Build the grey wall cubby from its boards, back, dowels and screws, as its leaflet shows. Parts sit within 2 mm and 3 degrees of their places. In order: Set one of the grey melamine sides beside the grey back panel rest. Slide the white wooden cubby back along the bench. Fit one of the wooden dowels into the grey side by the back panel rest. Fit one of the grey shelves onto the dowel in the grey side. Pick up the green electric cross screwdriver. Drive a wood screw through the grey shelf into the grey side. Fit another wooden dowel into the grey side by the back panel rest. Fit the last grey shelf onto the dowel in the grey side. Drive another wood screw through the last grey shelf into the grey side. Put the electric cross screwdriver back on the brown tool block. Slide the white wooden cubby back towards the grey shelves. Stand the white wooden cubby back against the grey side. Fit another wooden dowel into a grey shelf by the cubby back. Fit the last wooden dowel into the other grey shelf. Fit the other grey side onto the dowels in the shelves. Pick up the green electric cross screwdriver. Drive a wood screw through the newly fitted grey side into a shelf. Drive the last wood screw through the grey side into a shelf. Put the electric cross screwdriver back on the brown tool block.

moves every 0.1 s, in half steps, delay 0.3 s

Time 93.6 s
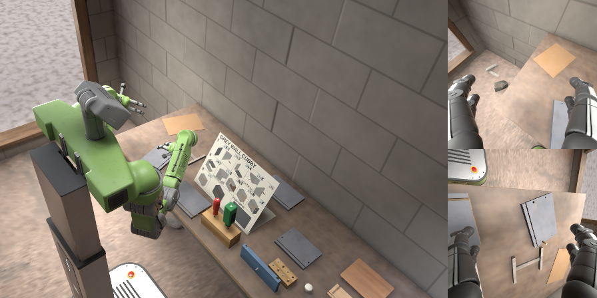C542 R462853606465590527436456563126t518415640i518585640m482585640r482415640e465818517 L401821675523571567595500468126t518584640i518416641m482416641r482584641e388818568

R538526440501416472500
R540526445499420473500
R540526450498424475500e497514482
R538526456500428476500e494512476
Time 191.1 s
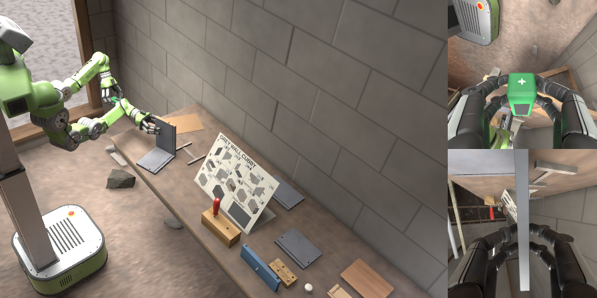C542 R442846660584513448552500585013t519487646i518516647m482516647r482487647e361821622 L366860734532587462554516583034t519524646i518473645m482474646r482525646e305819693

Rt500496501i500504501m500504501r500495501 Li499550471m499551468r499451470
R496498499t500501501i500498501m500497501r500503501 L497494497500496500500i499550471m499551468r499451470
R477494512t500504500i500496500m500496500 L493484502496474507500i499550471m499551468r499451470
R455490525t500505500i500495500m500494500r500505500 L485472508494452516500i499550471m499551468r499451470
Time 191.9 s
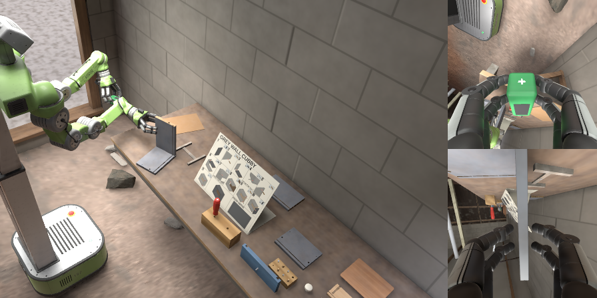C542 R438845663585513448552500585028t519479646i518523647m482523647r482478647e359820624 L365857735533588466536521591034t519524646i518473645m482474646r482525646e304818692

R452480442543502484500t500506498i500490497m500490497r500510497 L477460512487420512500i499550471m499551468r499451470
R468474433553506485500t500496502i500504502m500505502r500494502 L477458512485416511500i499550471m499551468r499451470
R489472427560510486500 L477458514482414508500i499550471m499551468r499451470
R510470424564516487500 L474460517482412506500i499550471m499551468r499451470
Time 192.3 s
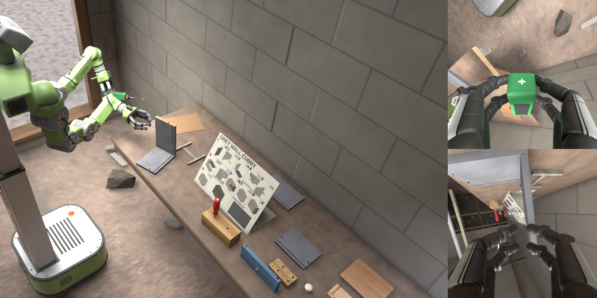C542 R424842663586516452551486585012t518486645i518514644m482513645r482487645e352824618 L360850739536591478480530593034t519524646i518473645m482474646r482525646e301818689

R534468421567522487500i500503501 L474458517482410503500i499550471m499551468r499451470
R552468418571526488500 L474456517481408497500i499550471m499551468r499451470
R570466413574530488500 L474456517481408494500i498550471m499551468r498451470
R586464410574534488500 L476456516479408490500i498550471m499551468r498451470
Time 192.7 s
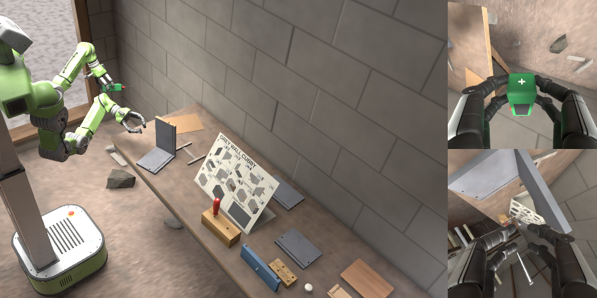C542 R420837649585528456552447566019t519482647i518517646m482517646r482483646e349830602 L355842743540591492427537557035t519524646i518473645m482474646r482525646e297815685

R601464408574538488500 L474456515479408487500i498550471m499551468r498451470
R611464406574540488500 L473456516479408484500i498550471m498551468r498451470
R621464403576542486500 L474456517477410480500i498550471m498551468r498451470e489496488
R628466401573542486500e572472493 L474456517477412478500i498550471m498551468r498451470e493512496
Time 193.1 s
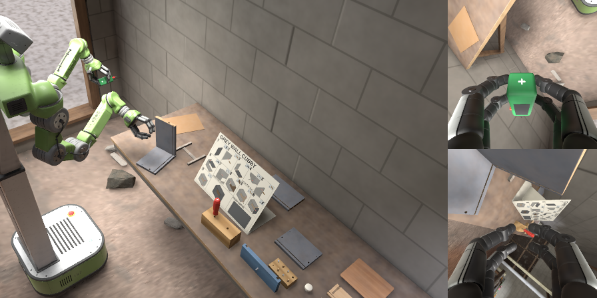C542 R435830631579545458555418516020t519482647i518518647m482518646r482482647e352830593 L350833748543590508411544490035t519524646i518473645m482474646r482525646e293812681

R629466400568542485500e578462486 L474458517477414475500i498550471m498551468r498451470e494514498
R630466398567542484500 L474458517480416472500i498550471m498551468r498451470e492508493
R627470399564538484500 L474460515479418469500i498550471m498551468r498451470e492508493
R623470400558536484500 L474460515479422466500i498550471m498551468r498451470e494502495
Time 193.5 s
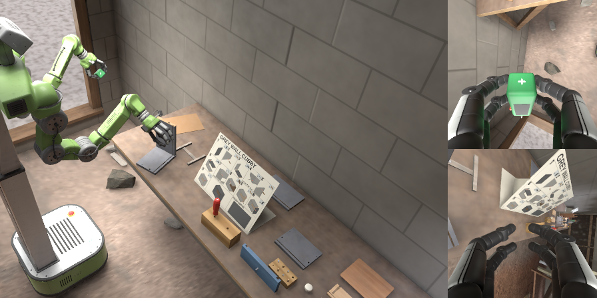C542 R461824611571561464543423453020t519482647i518518647m482518646r482482647e365826592 L344824753545586523446547430035t519524646i518473645m482474646r482525646e290811678

R616472402554534483500e550472479 L477462514479426466500i498550471m498551468r498451470e496506499
R609476404550530482500e572456454 L477462514480430465500i498550471m498551468r498451470e494504498
R600480406546524484500e566460451 L477466514482434463500i498550471m498551468r498451470e494502495
R590478411541522483500e558464452 L478466513483438464500i498550471m498551468r498451470
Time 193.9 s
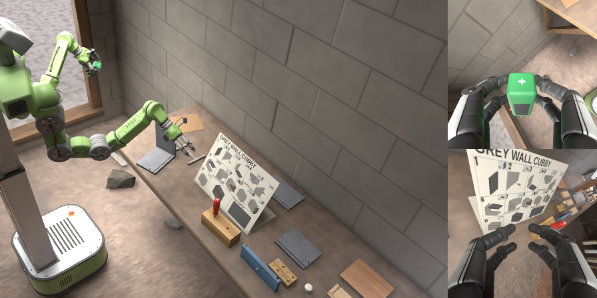C542 R489817590568569474515452413020t519482647i518518647m482518646r482482647e385816587 L339816757546581537509538408035t519524646i518473645m482474645r482525646e288812677

R576484415536518483500 L480470511483444464500i498550471m498551468r498451470
R563486425530512484500 L482470511486452467500t501462480i498550471m498551468r498451470
R534492455518506489500 L486482507493470481500i498550471m498551468r498451470
R510496485 L493492502498490493500i498550471m498551468r498451470
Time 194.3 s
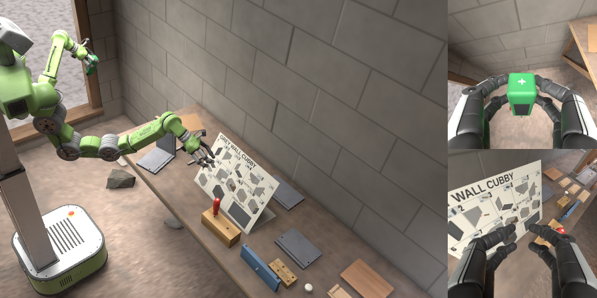C542 R512813571571568483492485402020t519482647i518518647m482518646r482482647e399807576 L334808761545574549561515422035t518524646i518473645m482474645r482525646e286813675

Li498550471m498551468r498451470
Lt499463480i498550471m498551468r498451470
Li498550471m498551468r498451470
Li498550471m498551468r498451470
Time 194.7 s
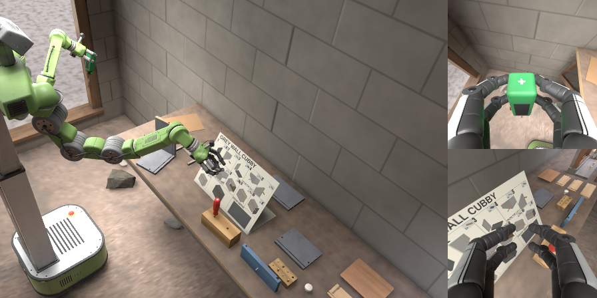C542 R521811560575565489485500401020t519482647i518518647m482518646r482482647e404804570 L332804762545570555578499438034t519524646i518473645m482474645r482525646e285812674

R497498500 L494498498i498550471m498551468r498451470
R496498502 Li498550471m498551468r498451470
Li498550471m498551468r498451470
Li498550471m498551468r498451470
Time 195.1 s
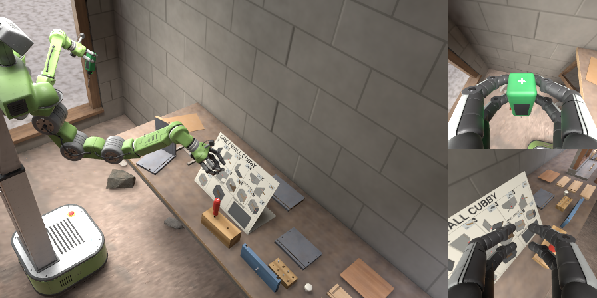C542 R521811561575565489485500401020t519482647i518518647m482518646r482482647e404804570 L332805763545571555578499438035t519524646i518473645m482474645r482525646e285812674

Li498550471m498551468r498451470
Li498550471m498551468r498451470
Li498550471m498551468r498451470 B500498500
Li498550471m498551468r498451470 B500493500
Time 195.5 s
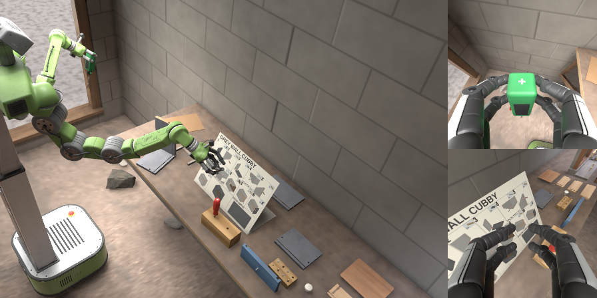C542 R521811561576565489485500401020t519482647i518518647m482518646r482482647e404804571 L332805763545571555578499438035t519524646i518473645m482474645r482525646e285812674

Li498550471m498551468r498451470 B501485500
Li498550471m498551468r498451471 B502477500
Li498550471m498551468r498451471 B502470500
Li498550471m498551468r498451470 B502463500
Li498550471m498551468r498451470 B503457500
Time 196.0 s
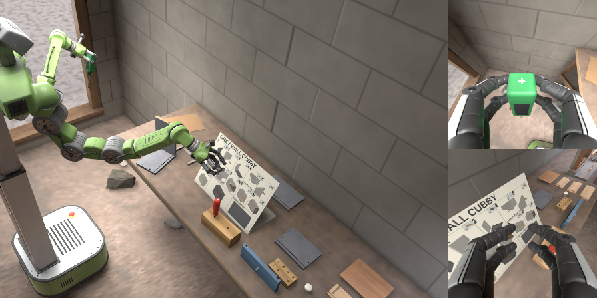C542 R522811560576564488485499401020t519482647i518518647m482518646r482482647e406804568 L333805761545571555578499438035t519524646i518473645m482474645r482525646e287812672

Li498550471m498551468r498451471 B504451500
Li498550471m498551468r498451471 B504447500
Li498550471m498551468r498451471 B504443500
Li498550471m498551468r498451471 B504441500
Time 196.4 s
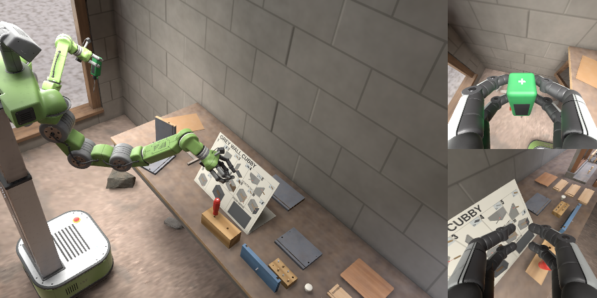C542 R534811548576564488485500401020t519482647i518518647m482518646r482482647e417804557 L345805750545571555578499438035t519524646i518473645m482474645r482525646e299812661

Li498550471m498551468r498451471 B504438500
Li498550471m498551468r498451471 B504437500
Li498550471m498551468r498451471 B504437500
Li498550471m498551468r498451471 B504439500
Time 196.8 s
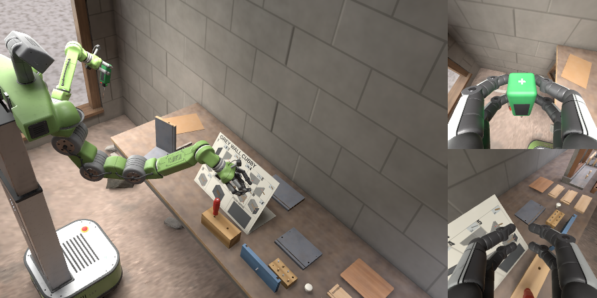C542 R551811531576565488485500401020t519482647i518518647m482518646r482482647e435804540 L362805733545571555578499438035t519524646i518473645m482474645r482525646e316812644

Li498550471m498551468r498451471 B504441501
Li498550471m498551468r498451471 B504444501
Li498550471m498551468r498451471 B504448500
Li498550471m498551468r498451471 B503453500
